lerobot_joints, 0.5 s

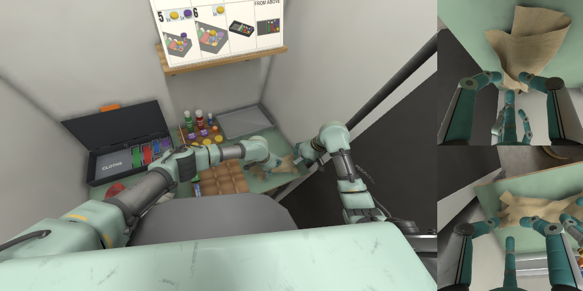R joints 10 36 3 103 83 -128 -13, 431 -424 895, 17 1 -98, 42 90 8, 40, tips 0 -28 147, 24 14 146, -24 14 147. L joints 54 -16 -91 61 73 -60 -48, 410 -293 862, 6 -50 -87, 80 54 -25, 35, tips 0 25 146, 22 -13 147, -23 -13 147. Torso joints 508. Base. Head -5 55. Camera 98 -10 1532, 57 -5 -82, -9 -100 0
{"right_j1.pos": 9.8, "right_j2.pos": 35.8, "right_j3.pos": 3.4, "right_j4.pos": 103.3, "right_j5.pos": 83.1, "right_j6.pos": -128.2, "right_j7.pos": -13.4, "right_grip.pos": 28, "right_thumb_x.pos": 0.0, "right_thumb_y.pos": -27.8, "right_thumb_z.pos": 146.6, "right_index_x.pos": 23.8, "right_index_y.pos": 14.0, "right_index_z.pos": 146.1, "right_middle_x.pos": -24.2, "right_middle_y.pos": 14.0, "right_middle_z.pos": 146.6, "left_j1.pos": 53.6, "left_j2.pos": -15.6, "left_j3.pos": -90.9, "left_j4.pos": 60.5, "left_j5.pos": 72.7, "left_j6.pos": -59.7, "left_j7.pos": -48.1, "left_grip.pos": 25, "left_thumb_x.pos": 0.0, "left_thumb_y.pos": 25.5, "left_thumb_z.pos": 146.3, "left_index_x.pos": 22.2, "left_index_y.pos": -12.7, "left_index_z.pos": 146.8, "left_middle_x.pos": -22.5, "left_middle_y.pos": -12.9, "left_middle_z.pos": 146.6, "t1.pos": 508.0, "forward.pos": 0.0, "left.pos": 0.0, "turn_left.pos": 0.0, "pan.pos": -5.0, "tilt.pos": 54.9}

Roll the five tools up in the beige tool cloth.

{"right_j1.pos": 9.8, "right_j2.pos": 35.8, "right_j3.pos": 3.4, "right_j4.pos": 103.4, "right_j5.pos": 83.3, "right_j6.pos": -128.3, "right_j7.pos": -13.2, "right_grip.pos": 28, "right_thumb_x.pos": 0.0, "right_thumb_y.pos": -27.4, "right_thumb_z.pos": 146.6, "right_index_x.pos": 24.1, "right_index_y.pos": 14.3, "right_index_z.pos": 146.2, "right_middle_x.pos": -24.2, "right_middle_y.pos": 13.6, "right_middle_z.pos": 146.6, "left_j1.pos": 51.6, "left_j2.pos": -18.4, "left_j3.pos": -90.0, "left_j4.pos": 53.7, "left_j5.pos": 72.5, "left_j6.pos": -57.3, "left_j7.pos": -53.4, "left_grip.pos": 25, "left_thumb_x.pos": 0.0, "left_thumb_y.pos": 25.7, "left_thumb_z.pos": 146.3, "left_index_x.pos": 22.0, "left_index_y.pos": -12.6, "left_index_z.pos": 146.8, "left_middle_x.pos": -22.7, "left_middle_y.pos": -12.6, "left_middle_z.pos": 146.9, "t1.pos": 507.4, "forward.pos": 0.1, "left.pos": 0.1, "turn_left.pos": 0.0, "pan.pos": -5.0, "tilt.pos": 54.9}
